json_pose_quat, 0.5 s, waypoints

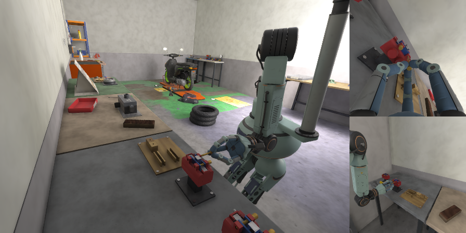R 420 324 108, 97 26 4, 20 -84 50, 4, tips 0 -7 145, 10 6 145, -10 6 146. Base. Camera 658 754 428, -21 -90 -38, -98 21 4
{"arm": {"position": [0.420, 0.324, 0.108], "rotation": [0.095, 0.642, 0.265, 0.713], "gripper": 0.004, "thumb": [0.000, -0.007, 0.145], "index": [0.010, 0.006, 0.145], "middle": [-0.010, 0.006, 0.146]}, "base": [0.000, 0.000, 0.000]}

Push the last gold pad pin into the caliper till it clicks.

{"arm": {"position": [0.449, 0.333, 0.108], "gripper": 0.033, "thumb": [0.000, 0.020, 0.126], "index": [-0.024, -0.014, 0.115], "middle": [0.024, -0.014, 0.114]}, "base": [0.001, 0.000, -0.001]}
